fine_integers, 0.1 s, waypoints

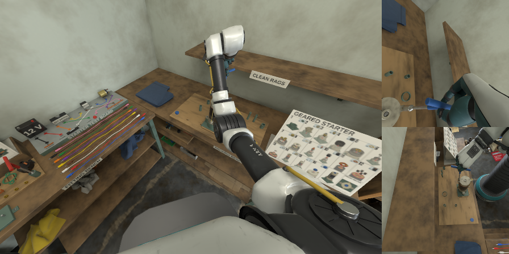R 638 -372 397, 2 -39 -92, 100 -7 5, 1, tips 15 35 124, 16 56 125, 6 45 63, -10 43 55, -22 41 51. Base. Head -15 50. Camera 69 -24 724, 62 -17 -77, -27 -96 0
63831,-37236,39706,20676,19062,-3713,60,1515,3487,12441,1611,5612,12536,650,4482,6316,-1010,4330,5547,-2187,4132,5087,0,0,0,-2699,8700

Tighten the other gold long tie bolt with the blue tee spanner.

63824,-37227,39516,20424,19316,-3673,0,1626,4539,12156,1778,4739,12294,647,4479,6299,-1024,4361,5525,-2145,4130,5087,-24,-4,4,-2839,8705
